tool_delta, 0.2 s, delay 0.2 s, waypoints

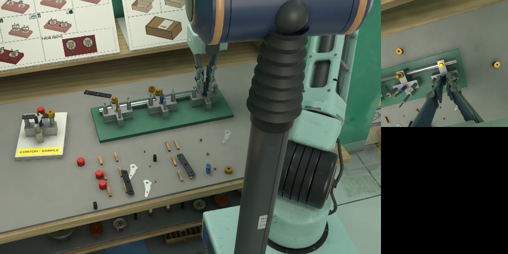R 61 892 1185, -1 100 0, 95 1 31, 11. Camera 979, 2 66 75, 100 -2 0

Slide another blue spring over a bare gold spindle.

R500500500500500500507
